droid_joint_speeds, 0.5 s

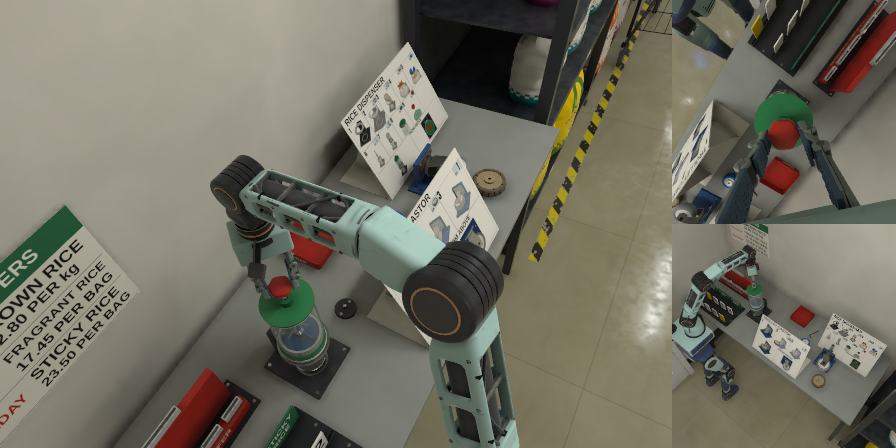R joints 53 25 50 81 -18 82 -145, 506 -145 1242, 1 2 -100, 63 78 2, 44. Torso joints 441. Base. Camera 55 163 2046, 41 -47 -78, -84 -52 -13

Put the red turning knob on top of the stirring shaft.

[0.00, 0.02, -0.01, 0.02, -0.01, -0.03, 0.00, 0.71, 0.000, 0.000, 0.000, 0.000]
